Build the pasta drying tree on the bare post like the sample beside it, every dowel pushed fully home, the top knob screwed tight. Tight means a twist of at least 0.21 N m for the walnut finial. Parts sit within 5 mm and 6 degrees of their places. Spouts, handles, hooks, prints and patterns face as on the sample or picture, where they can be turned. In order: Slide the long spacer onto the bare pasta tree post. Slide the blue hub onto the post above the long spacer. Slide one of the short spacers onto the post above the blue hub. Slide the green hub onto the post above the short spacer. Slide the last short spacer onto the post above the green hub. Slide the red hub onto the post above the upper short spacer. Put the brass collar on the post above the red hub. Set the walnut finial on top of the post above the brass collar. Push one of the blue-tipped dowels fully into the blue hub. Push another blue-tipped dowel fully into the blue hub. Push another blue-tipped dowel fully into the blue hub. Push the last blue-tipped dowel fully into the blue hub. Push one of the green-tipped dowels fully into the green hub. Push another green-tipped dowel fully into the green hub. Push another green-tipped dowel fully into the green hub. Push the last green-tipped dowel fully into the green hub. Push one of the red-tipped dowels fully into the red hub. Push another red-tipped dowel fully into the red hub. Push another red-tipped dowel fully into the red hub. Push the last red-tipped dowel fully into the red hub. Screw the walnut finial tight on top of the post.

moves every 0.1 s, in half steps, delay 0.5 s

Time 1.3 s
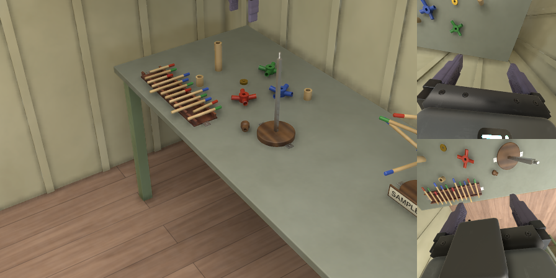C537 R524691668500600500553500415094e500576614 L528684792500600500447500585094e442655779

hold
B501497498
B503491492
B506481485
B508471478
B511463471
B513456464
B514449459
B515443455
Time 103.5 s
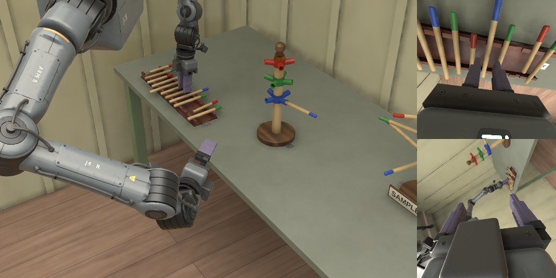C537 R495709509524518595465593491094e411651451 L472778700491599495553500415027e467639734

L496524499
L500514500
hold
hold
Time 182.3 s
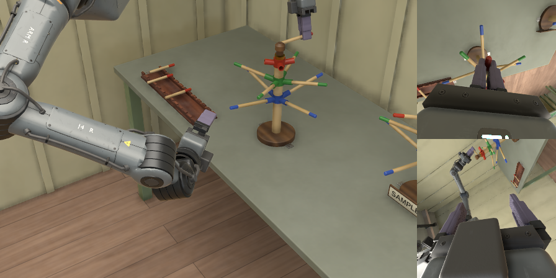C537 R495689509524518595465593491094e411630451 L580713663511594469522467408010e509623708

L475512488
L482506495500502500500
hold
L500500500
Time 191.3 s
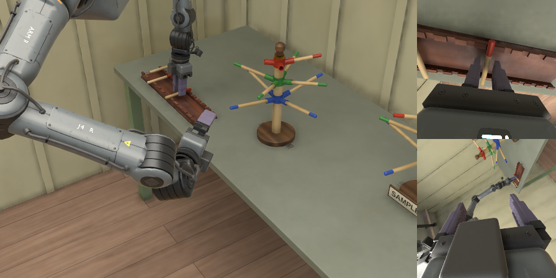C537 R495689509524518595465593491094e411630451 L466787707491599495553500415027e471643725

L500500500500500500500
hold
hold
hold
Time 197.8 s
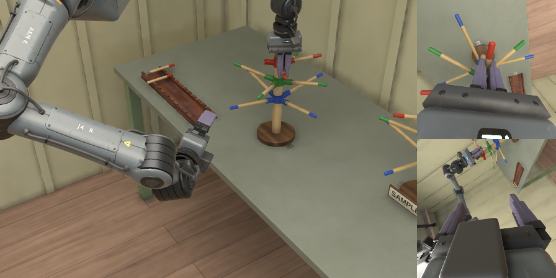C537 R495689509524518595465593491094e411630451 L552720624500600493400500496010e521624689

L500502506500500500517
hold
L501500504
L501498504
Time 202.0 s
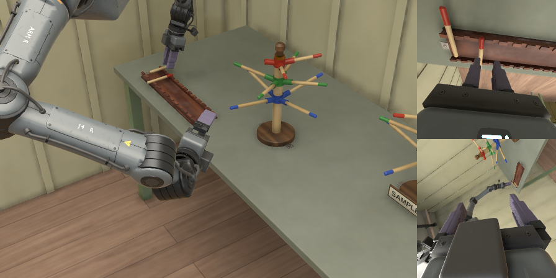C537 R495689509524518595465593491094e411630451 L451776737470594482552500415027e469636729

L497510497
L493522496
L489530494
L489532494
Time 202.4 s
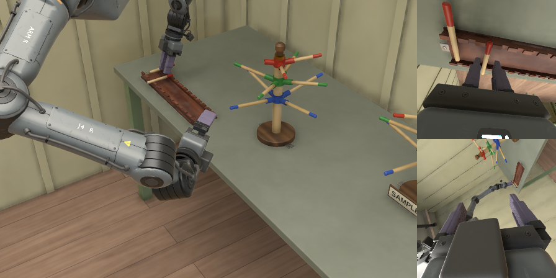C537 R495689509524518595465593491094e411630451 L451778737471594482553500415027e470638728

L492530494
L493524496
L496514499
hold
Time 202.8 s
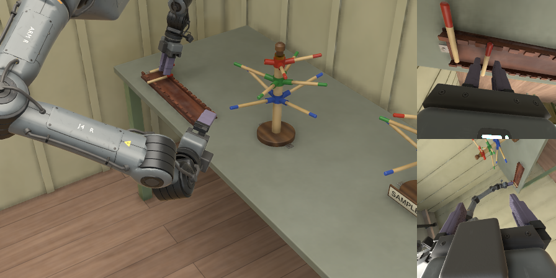C537 R495689509524518595465593491094e411630451 L450782736471594482552500415027e469643726

hold
hold
L501500499500498500473
hold
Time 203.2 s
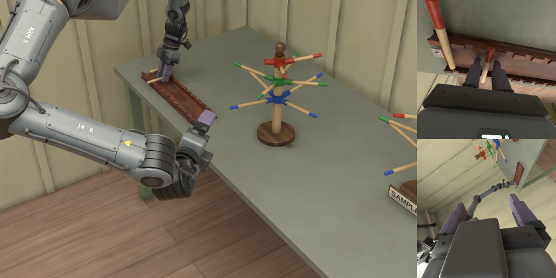C537 R495689509524518595465593491094e411630451 L448787735471594482552500415027e469648723

hold
hold
hold
hold
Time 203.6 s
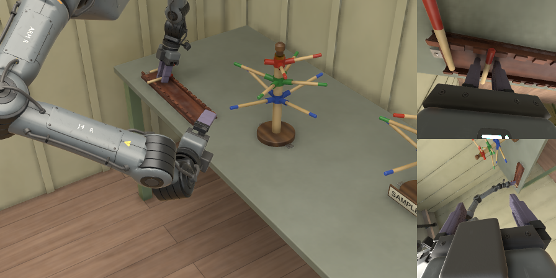C537 R495689509524518595465593491094e411630451 L448788735471594482553500415027e469648723

hold
hold
L500492500
L500476500
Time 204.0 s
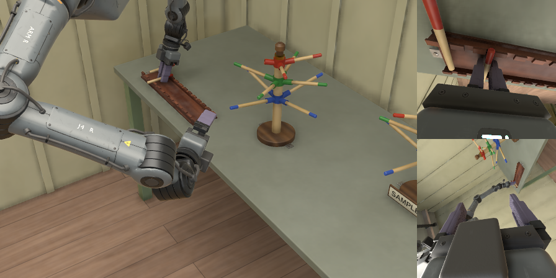C537 R495689509524518595465593491094e411630451 L448788735471594482553500415010e469648723

L506456497500498497500
L519440490499496496500
L543434478493490490500
L571438461489482483500
L587442452488478479500
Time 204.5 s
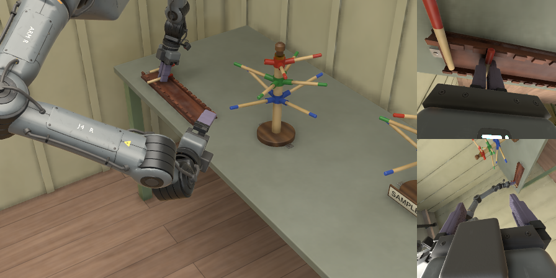C537 R495689509524518595465593491094e411630451 L448786735471594482553500415010e469645724

L596440446489476474500
L598438446490476473500
L600438448492476474500
L600438448492476474500
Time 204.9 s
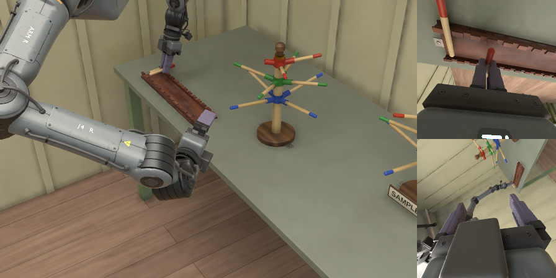C537 R495689509524518595465593491094e411630451 L455773731478595478558494419010e467629732

L598438449492478474500
L597440448493478476500
L600442448495478477500
L600442448495478477500
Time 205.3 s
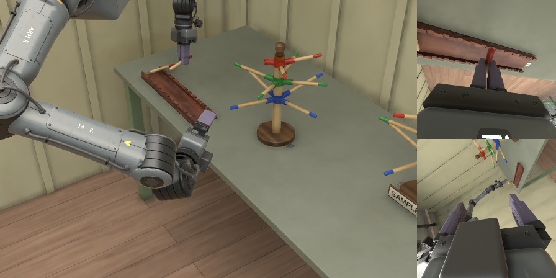C537 R495689509524518595465593491094e411630451 L476759720501595469569477431010e461616736

L598444449496476479500
L600446448495476480500
L601448446493476482500
L600450445493476484500
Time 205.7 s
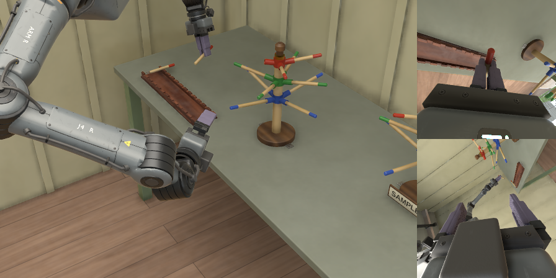C537 R495689509524518595465593491094e411630451 L498746708525591467574460445010e458609737

L598452443492474486500
L597454445492474486500
L593456449493476484500
L574462456495478486500
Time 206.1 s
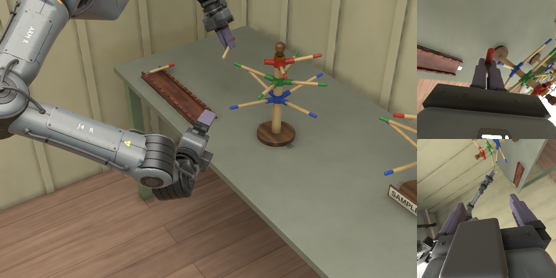C537 R495689509524518595465593491094e411630451 L521733697544584470575447461010e459608737

L547474465496482490500
L526486469496488493500
L510494468496494496500
L503500475
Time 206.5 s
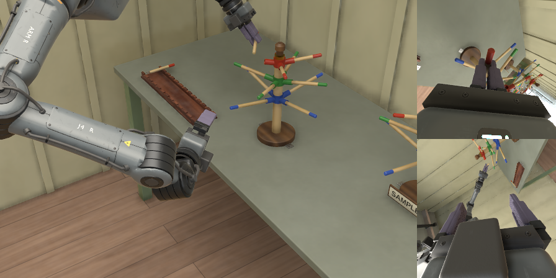C537 R495689509524518595465593491094e411630451 L545722683561576476574435481010e464613735

L500502489
hold
hold
hold
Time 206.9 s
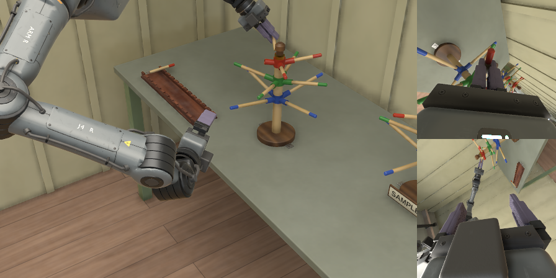C537 R495689509524518595465593491094e411630451 L552718676567572480571431490010e468617734

L499502490
L500504480
L500504472500502500500
L500502469497504500500
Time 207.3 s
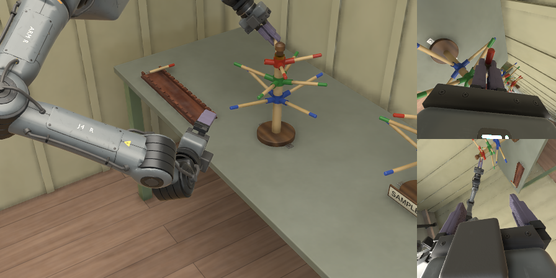C537 R495689509524518595465593491094e411630451 L552718674567571480571430490010e469618734

L501502466496506501500
L501504455494506500500
L501504446493506501500
L499504442493506501500
L499504445492506500500
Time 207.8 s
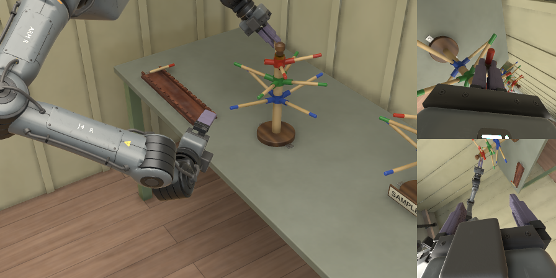C537 R495689509524518595465593491094e411630451 L552718670567571480571430490010e470620733

L499502448
L499502445
L499502448
L499502459492504500500
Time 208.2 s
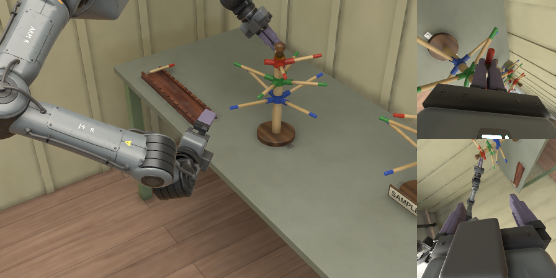C537 R495689510524518595465593491094e411630451 L553719665566572478571431489010e473623732

L499502473494502500500
L500502486497500500500
L499502496499498499500
L500502497
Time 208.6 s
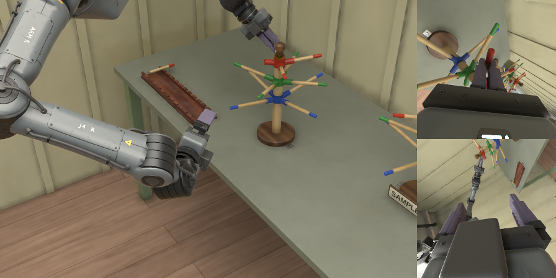C537 R495689511524518595465593492094e411630451 L553719665566572479571431489010e473624731

L501502496500500500500
L501502496
hold
L500502497500500500517
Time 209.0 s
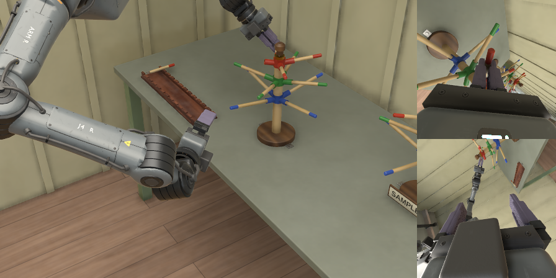C537 R495689509524518595465593491094e411630451 L553719665567572479571431489010e473623732

hold
L499500499
hold
hold
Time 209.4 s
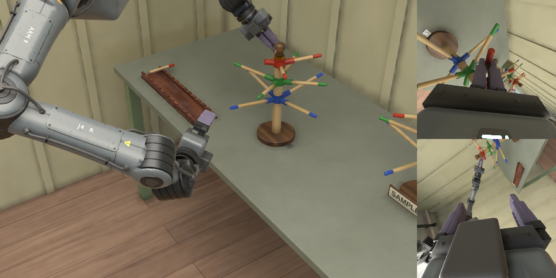C537 R495689509524518595465593491094e411630451 L553719665567571479571430490010e473623732

L499498501
L496494501
L487486504
L477478511
L459474521503502503500
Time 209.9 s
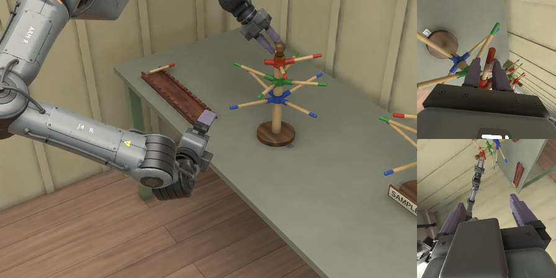C537 R495689509524518595465593491094e411630451 L552720665567571479571430490027e472623732

L443480533506506506500
L430502551507510510500
L418524568510514516500
L413536576511516517500
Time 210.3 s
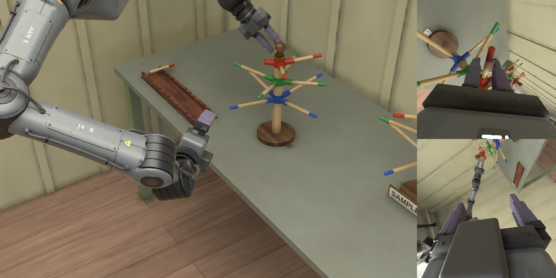C537 R495689509524518595465593491094e411630451 L550717666567571479571430490027e470620733

L411540581514518517500
L413540582514520517500
L414542584512518519500
L415546585512520519500e479482501
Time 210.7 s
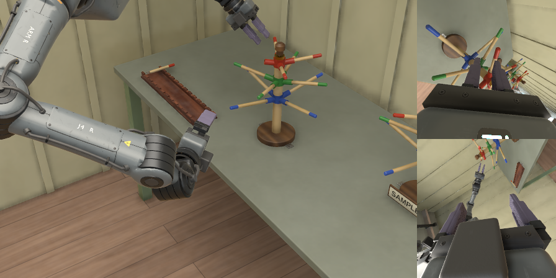C537 R495689509524518595465593491094e411630451 L537715675561576479574435483027e460609736

L415550585514522520500
L420552584512522521500
L420554584512522521500
L422556584511522520500
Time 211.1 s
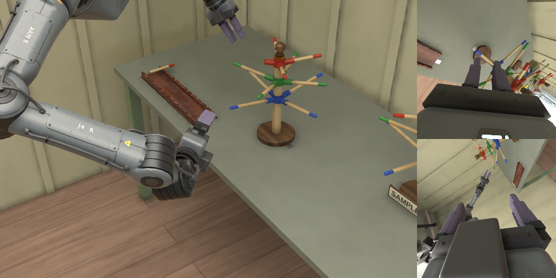C537 R495689509524518595465593491094e411630451 L517724693548586480579448466027e454600737

L421558582511522520500
L422558584511522520500
L424560582510522519500
L424562579510522516500
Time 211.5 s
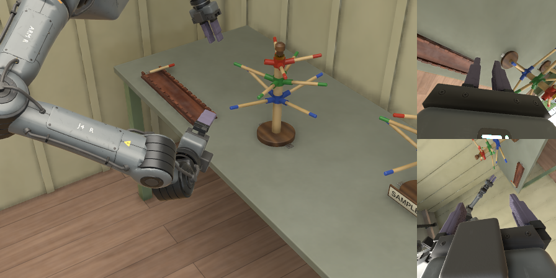C537 R495689509524518595465593491094e411630451 L498735712530594482578465449027e453600737

L424564579510522516500
L425566578508522517500
L428566575507520516500
L433566568507518513500
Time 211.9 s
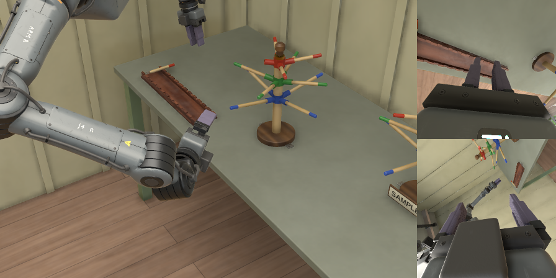C537 R495689509524518595465593491094e411630451 L481748730513598486572481433027e457607737

L443566559507516510500
L463556536504510507500
L484540512503504503500
L496520504
